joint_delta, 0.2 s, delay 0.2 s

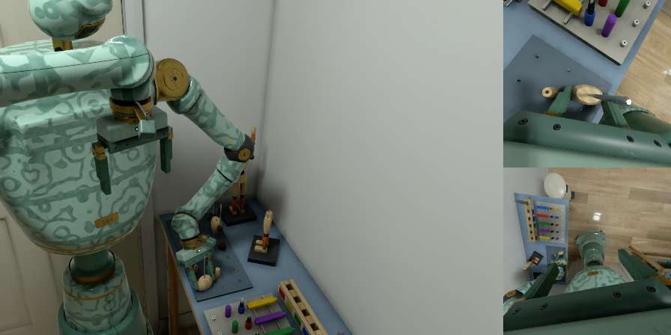R joints 123 17 -93 101 -94 109 -132, 348 -18 645, 0 1 -100, 0 -100 -1, 110. L joints 25 45 -120 91 -14 -66 -30, 159 286 35, 49 0 -87, 1 -100 1, 54. Torso joints 515. Base. Camera 965 -336 1080, -61 60 -51, 67 74 7

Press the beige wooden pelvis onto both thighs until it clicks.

L518632511660520452501490 B500500500
